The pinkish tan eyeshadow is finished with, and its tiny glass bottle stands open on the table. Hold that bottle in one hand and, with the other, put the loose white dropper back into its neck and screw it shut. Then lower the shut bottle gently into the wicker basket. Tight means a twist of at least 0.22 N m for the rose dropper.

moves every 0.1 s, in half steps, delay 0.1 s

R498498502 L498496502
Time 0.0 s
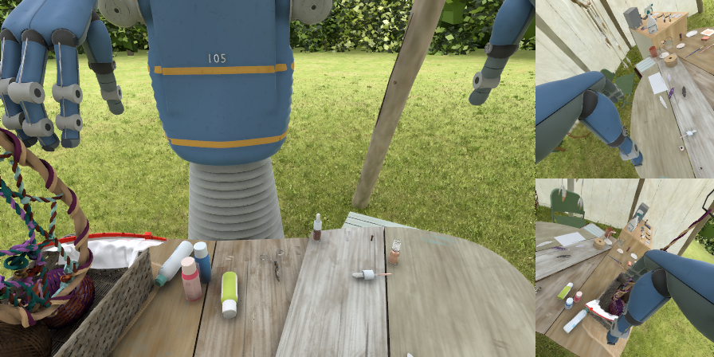C528 R423532373500600500503500400154t526483696i537667699m507668700r478668694e359387454 L594527359500600500497500600154t527517696i537333698m507332700r478331694e557385459

Li499500500m500503500
Li496500500m500531498r500517502
Li493500499m501569477r500566490
Li492500499m503585440r502593454
L496496504i494500499m503561433r504578417
Lm503526453r504536427
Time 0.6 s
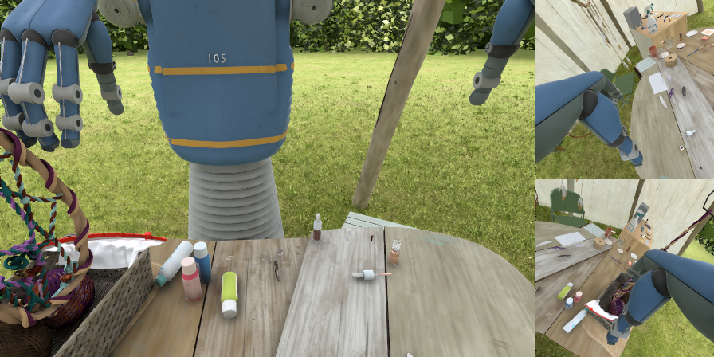C528 R423532373500600500503500400154t526483696i537667699m507668700r478668694e359387454 L595527359500600500497500600116t527517696i529333698m509417657r479417665e557385459

Lm501506482
Lm500502490r500500489
Lm500500493
Ri499500500m500497500
Ri496500500m500469498r500484502
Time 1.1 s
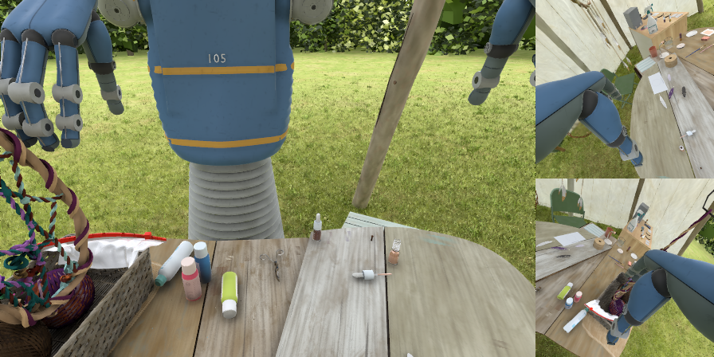C528 R423532373500600500503500400154t526483696i537667699m507668700r478668694e359387454 L594527360500600500497500600110t527518696i527334697m510430621r481436607e557385459

Ri493500499m501430477r500434490
Ri492500499m503415440r502407454
Ri494501499m503439433r504421417
Rm503475453r504464427
hold
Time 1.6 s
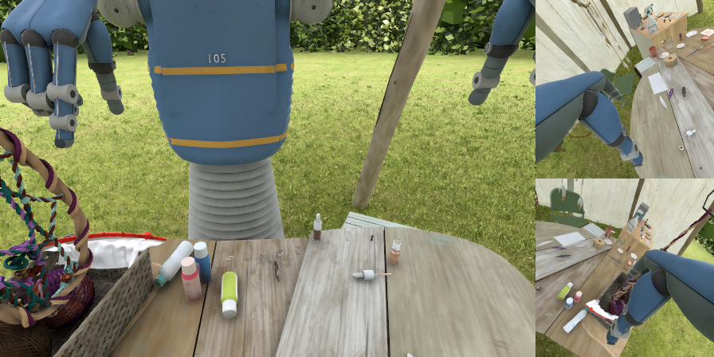C528 R423532373500600500503500400112t526482696i528668697m510573636r481566629e359387454 L594527360500600500497500600110t527518696i527334697m511430620r481436607e557385459

Rm500498490r500500489
Rt500501500i499495501m500500493 Lt500499500i500503501
R508504504500500494500t500509502i499483503m500500495 L494510506500502504500t500491502i499518503
R524516504498502488500t500514502i500481502 L490532512500502512500t500486502i499520502
R550536505498504476500t500514502i500485501 L482564522502506524500t500486502i500515501
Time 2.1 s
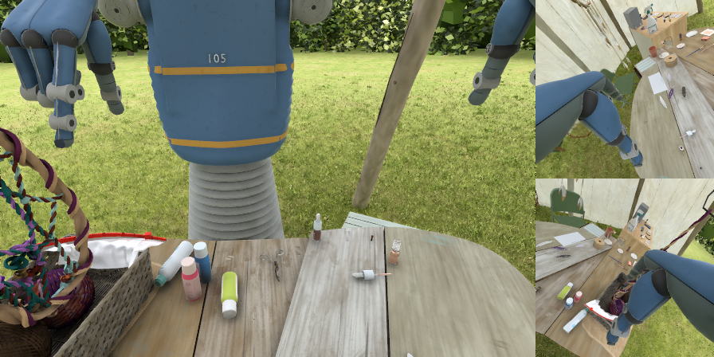C528 R424533373501600500503500400100t526487697i526656700m511570620r481564607e358388453 L594528360499600500498500600100t526513697i526345700m511430620r481436607e559386459

R574552505498506466500i500489500 L476596530502508536500t500492500i500510499e624564475
R592566505498506458500t500504500i500489500 L472618534501510546500t500496500i500511500e644588468
R600574505497506454500i500489500 L468630538501510550500i500512500e654608464
R602576505497506452500t500502498i500489500 L466632538501508552500t500496498i500513500e650624462
R602576507497508450500t500508499i500489500e445666387 L464630540501508550500t500491499i500512500e640636460
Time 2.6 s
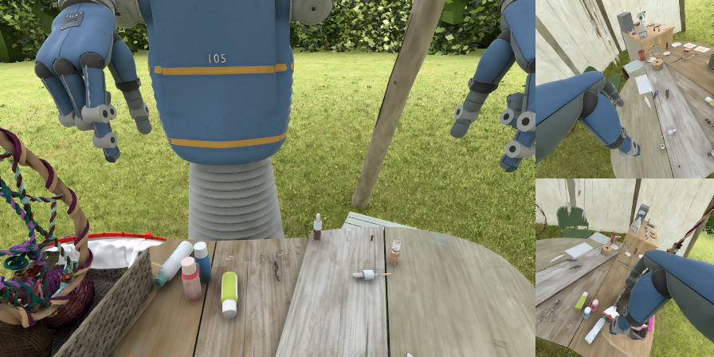C528 R440544373522598498499498400078t527499698i527635700m511570620r481564607e348408435 L588548365475597503504498600078t526501698i526366700m511430620r481436607e584400454

R602574507497508448500t500510500i500489500e477652398 L464630540501508550500t500489500i501512493e629650458
R602576507497508448500t500511500i500488500e507640404 L464632540499508550500t500488500i502512486e619666455
R604578507497506448500t500512500i500488500e531630410 L466636538499508550500t500488500i504512480
R606578507497506450500t500511500i501487500e547632413 L466638538499508548500t500489500i503510486e602692467
R606580509499506450500t500511500i501487500e561634419 L470638534502506542500t500489500i501504493e596696481
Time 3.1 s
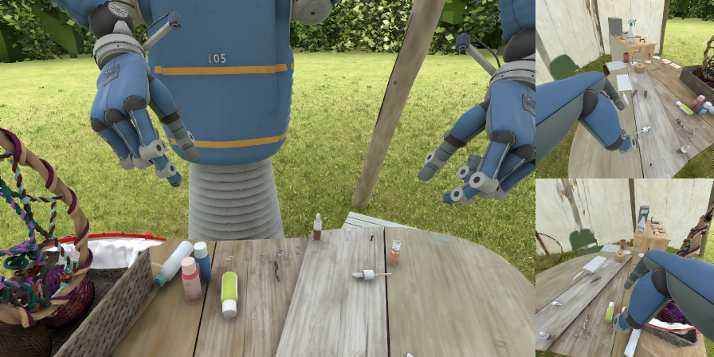C528 R462558373551586494493497400052t527515698i527617700m511570620r481564607e349433417 L579573372444583508512498599049t527484698i530388682m511430620r481436607e606430446

R606580509499508450500t500511500i501494500e575636423 L478638528500504532500t500489495i500503499e576688485
R608580511499508448500t500511500i500495500e593636427 L486628520500500522500t501488488i500503500e548666483
R610582511497508448500t500512500e595650435 L492612514t502487482e524632478
R606586511497506452500t500514500e581674447 L496584508t502488483
R594596509497506456500t500509500e558690461 L498550504t501491489i500501500
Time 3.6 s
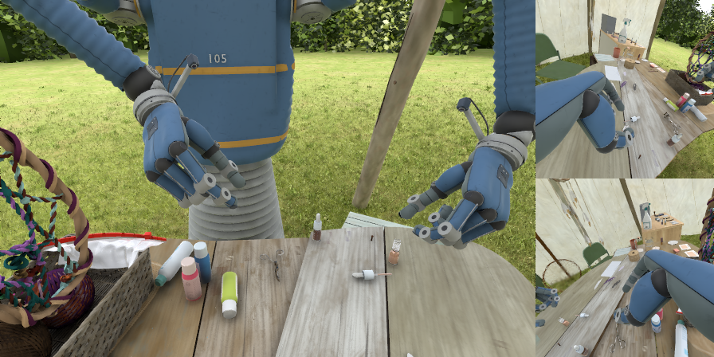C528 R485573373575565490488499401030t527532698i528607700m511570620r481564607e365459403 L575598376430570512516499599026t529463683i531393678m511430620r481436607e616460443

R574598509498506466500t500507499i501492498m500500498r500501498e542684476 Lt500499503i501505498m500500498r500500498e500530492
R544594507498504476500t500502500i500499500m499500500r500501500e532648488 Lt500506505i500501500m500500499r500500499
R522574506t500503499i500497499m500500499r500500499e524604496 Lt500500498m500500501r500500501
R506546504t500510498i501493498m500500497r500500497e514562500 Lm500500501r500500501
Rt500501500i500501500m500500501r500499500 Li500499500
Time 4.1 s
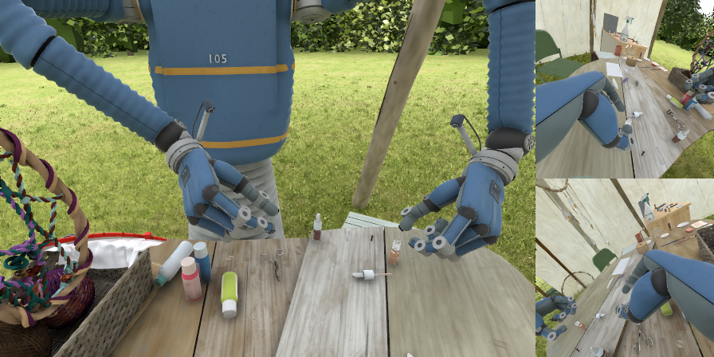C528 R497589374586550488486500401018t527542698i528603699m511570619r481565606e370486401 L575603376430571510514500599022t529461679i531395678m511430620r481436606e617462443

Rt500504500i500498500m500500499r500500499 Lt500498499
Rt500497501i499507501m500500502r500500502 Lt500498500
R498498502t500499501i499504501m500500501
hold
Rr500500501
